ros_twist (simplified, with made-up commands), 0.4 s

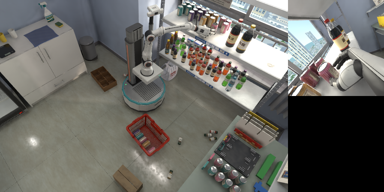R 429 605 1143, 5 94 -35, 100 -5 0, 44, tips 21 34 176, 33 99 178, 9 99 177, -14 57 94, -30 56 85. Base. Camera 1251 -1132 2333, -44 40 -81, 67 74 1

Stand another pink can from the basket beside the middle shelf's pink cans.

twist: {linear: {x: -0.005, y: 0.060, z: -0.001}, angular: {x: 0.00, y: 0.00, z: 0.00}}
gripper: {position: 0.044}
thumb: {thumb_x: 0.000, thumb_y: 0.000, thumb_z: 0.000}
index: {index_x: 0.000, index_y: 0.000, index_z: 0.000}
middle: {middle_x: 0.000, middle_y: 0.000, middle_z: 0.000}
ring: {ring_x: 0.000, ring_y: 0.000, ring_z: 0.000}
little: {little_x: 0.000, little_y: 0.000, little_z: 0.000}
cmd_vel: {linear: {x: 0.000, y: 0.000}, angular: {z: 0.000}}
